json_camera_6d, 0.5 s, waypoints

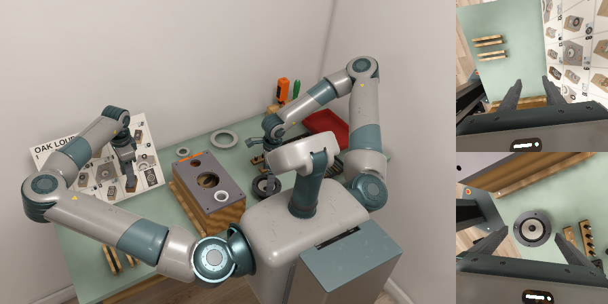R 152 104 1515, -2 74 67, -1 -67 74, 128. L -348 88 1376, -2 73 68, -51 -59 62, 56. Base. Camera 1990, 2 -74 -68
{"right": {"position": [0.152, 0.104, 1.515], "rotation": [-1.000, -0.010, -0.019, -0.007, -0.674, 0.739], "gripper": 0.128}, "left": {"position": [-0.348, 0.088, 1.376], "rotation": [-0.860, 0.334, -0.387, -0.510, -0.592, 0.623], "gripper": 0.056}, "base": [0.000, 0.000, 0.000]}

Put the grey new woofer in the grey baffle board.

{"right": {"position": [0.151, 0.125, 1.535], "rotation": [-1.000, -0.010, -0.020, -0.008, -0.674, 0.739], "gripper": 0.128}, "left": {"position": [-0.348, 0.088, 1.376], "rotation": [-0.860, 0.333, -0.388, -0.510, -0.592, 0.624], "gripper": 0.056}, "base": [0.000, 0.000, 0.000]}
